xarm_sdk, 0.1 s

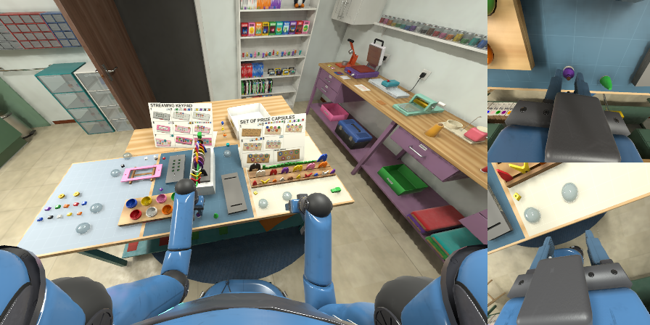R 431 -227 966, 41 0 -91, 1 -100 0, 63. L 457 229 859, 0 0 -100, 3 -100 0, 27. Base. Head 0 49. Camera 108 0 1630, 66 0 -75, 0 -100 0
right.set_servo_cartesian([431.4, -227.5, 966.3, -180.0, -24.4, 0.4])
right.set_gripper_position(568)
left.set_servo_cartesian([457.0, 229.4, 859.1, -179.8, 0.2, 1.7])
left.set_gripper_position(248)
base.move(0.0, 0.0, 0.0)
head.move(-0.1, 48.7)

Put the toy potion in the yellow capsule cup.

right.set_servo_cartesian([431.5, -227.5, 966.3, -180.0, -24.4, 0.3])
left.set_servo_cartesian([456.9, 229.4, 858.4, -179.8, -0.3, 1.7])
left.set_gripper_position(221)
base.move(0.1, 0.0, 0.0)
head.move(-0.3, 48.7)
